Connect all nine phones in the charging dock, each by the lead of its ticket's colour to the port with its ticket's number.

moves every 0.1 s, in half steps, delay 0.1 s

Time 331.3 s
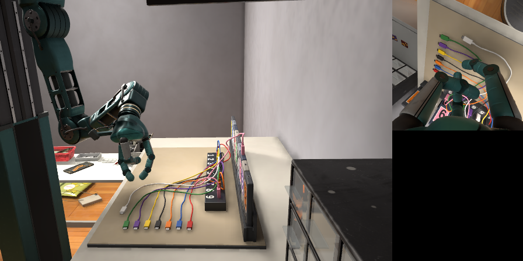C516 R456582433509592463519535592027t500530606i516509652m484509653e399564491

R460558494485490526500t500500499
R467568501492492518500
R480550502496496509500
Rt500500501
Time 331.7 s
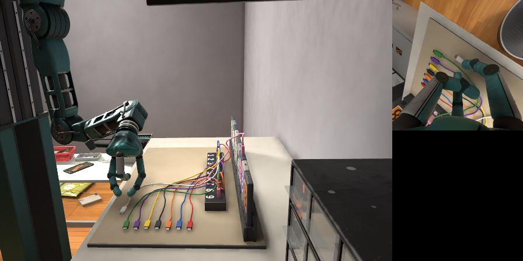C516 R448594432497589455507545589027t500530606i516509652m484509653e391565494

hold
hold
hold
R500514500
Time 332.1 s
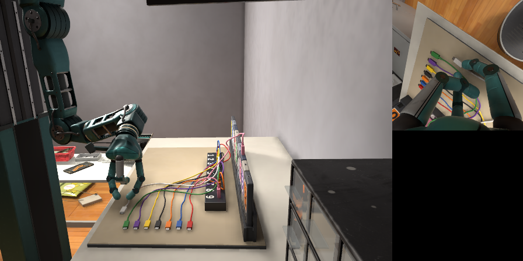C516 R448595432497589454507546589027t500530607i516509652m484509653e390565495

R500530500
R500532502
R500524502
hold
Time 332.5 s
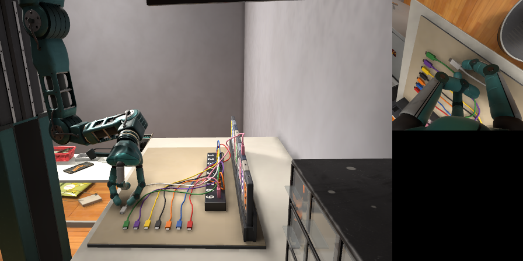C516 R448600433497589454507546589027t500530607i516509652m484509653e389565495

R498504500
R488500501
R478500501
R471500500
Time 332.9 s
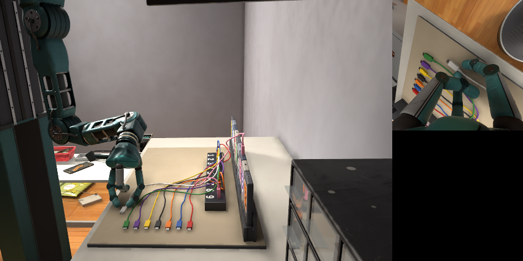C516 R446601433497589455507546589027t500530607i516509652m484509653e388565495

R472500502
R470500502
R474498502
R484492501
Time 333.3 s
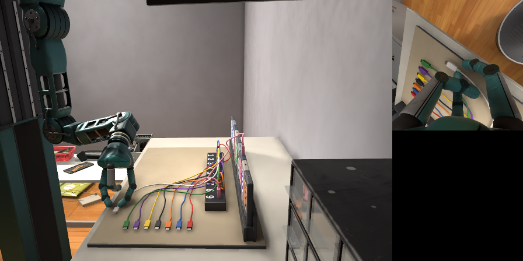C516 R440601433497589455507546589027t500530607i516509652m484509653e383565497

R498486500
R510478498
R518472496
R514480497
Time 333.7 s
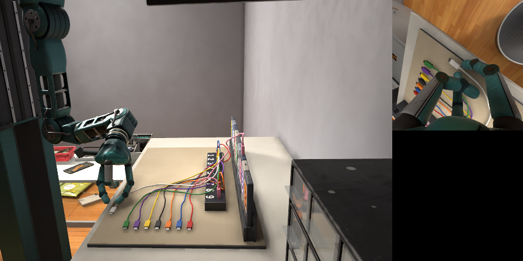C516 R440597433497589455507546589027t500530607i516509652m484509653e382565498

hold
R500500500
hold
Rt500489511i501501492m498501492
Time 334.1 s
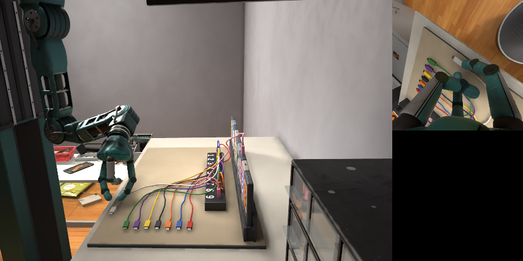C516 R442595433497589455507546589027t500530607i516509652m484509653e384565497

R501504494t500463526i503502484m496502484
R499508488t500454528
R499510486500498500500t500465517
R499510486t500478508
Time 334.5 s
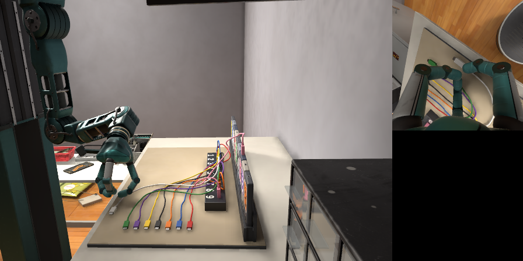C516 R441596431497589455507546589016t500492634i517510637m482510638e384565497

R497512486500498500500t500490502
R499512486500498500500t500495501
R500518492t500499499
R499524496
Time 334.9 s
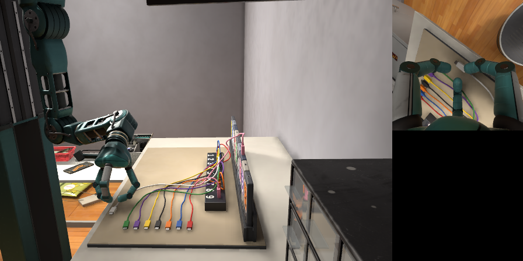C516 R441599428497589455505545589028t500478637i519511636m481511637e384565497

R498524500
R500520500
R500518500
R500514500
